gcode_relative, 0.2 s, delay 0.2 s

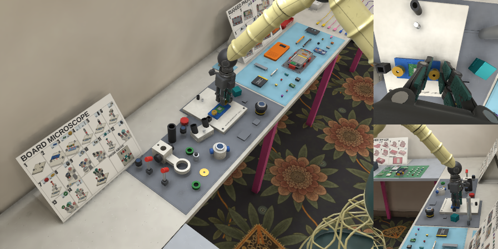R 753 -464 56, 1 1 -100, -64 -77 -1, 25. Camera 677 793 1204, 13 -67 -73, -98 -20 0

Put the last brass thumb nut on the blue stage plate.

G91 G1 X2.1 Y5.0 Z-0.5 A0.1 B-0.1 C21.9 S40.3
